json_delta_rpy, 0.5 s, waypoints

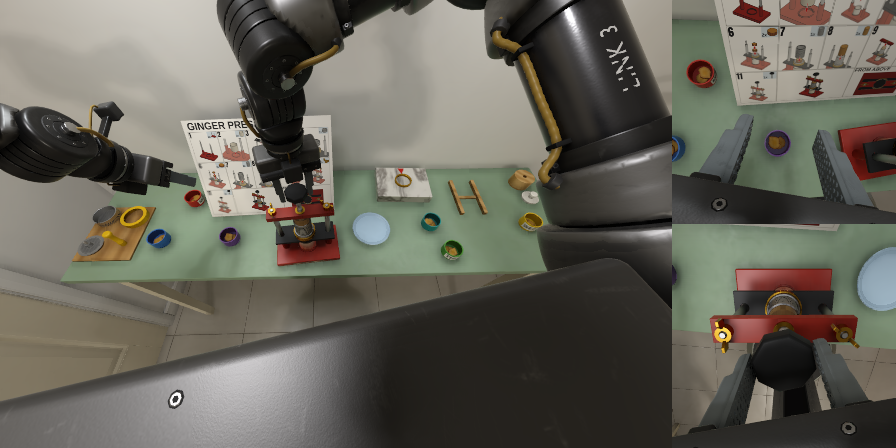R 444 4 268, 0 0 -100, 13 -99 0, 51. L 529 256 277, 48 -22 -85, -42 -91 0, 53. Base. Camera 117 -14 649, 51 -11 -85, -21 -98 0

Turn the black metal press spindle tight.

{"right": {"position": {"x": -0.2, "y": -1.0, "z": -0.4}, "rotation": {"roll": 0.0, "pitch": -0.1, "yaw": -60.0}, "grip": 0.42}, "left": {"position": {"x": -0.2, "y": -0.6, "z": 0.3}}, "base": {"forward": -0.1, "left": 0.0, "turn_left": 0.0}}
